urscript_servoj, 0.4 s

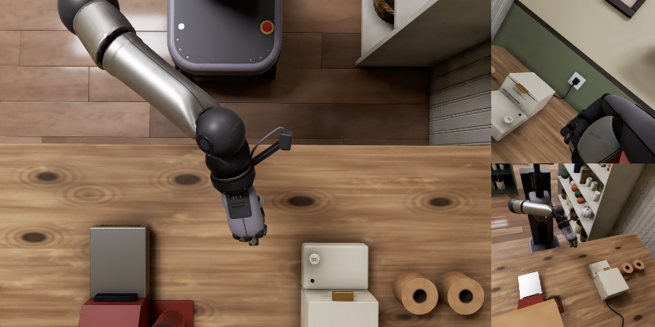R joints 131 9 74 61 91 54 -121, 630 96 186, 34 27 -90, 93 6 37, 0, tips 18 37 67, 15 40 104, 5 37 62, -8 34 55. Torso joints 576. Camera 515 61 939, 2 1 -100, -1 100 1
servoj([2.2826, 0.1516, 1.2951, 1.0723, 1.5928, 0.9380, -2.1102])
rq_move(255)
set_thumb([0.018, 0.037, 0.067])
set_index([0.015, 0.040, 0.104])
set_middle([0.005, 0.037, 0.062])
set_ring([-0.008, 0.034, 0.055])
set_torso([0.576])

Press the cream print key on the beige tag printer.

servoj([2.0568, -0.1374, 1.1971, 0.7594, 1.3937, 0.6381, -1.9412])
set_thumb([0.018, 0.037, 0.068])
set_index([0.015, 0.040, 0.105])
set_middle([0.005, 0.036, 0.062])
